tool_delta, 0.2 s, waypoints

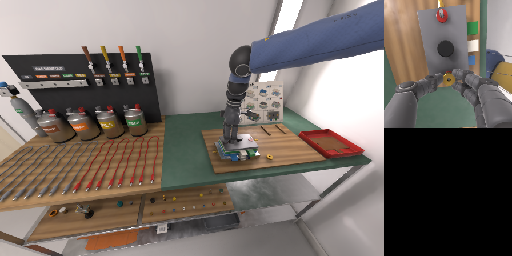R 173 420 493, -1 100 0, -4 0 -100, 17, tips 0 -21 176, 15 18 177, -15 19 177. Base. Camera 540, 0 59 81, 100 0 0

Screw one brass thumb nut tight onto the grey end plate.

R497503501500500499486t500505498i500496499m500496499 B500500500
